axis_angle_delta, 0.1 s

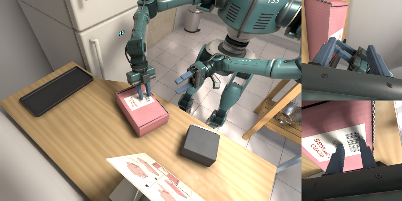R 586 -229 84, 15 31 -94, -91 42 0, 29. L 516 -110 150, 87 -43 -24, 21 -11 97, 60. Base. Camera 999 27 647, -55 -30 -78, -53 84 6

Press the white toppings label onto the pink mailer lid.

right position: -0.2 -1.1 3.1; rotation: 0.62 -0.44 -0.65 0.2; gripper: 6.2
left position: 0.0 0.1 -0.1
base: 0.0 0.0 0.0
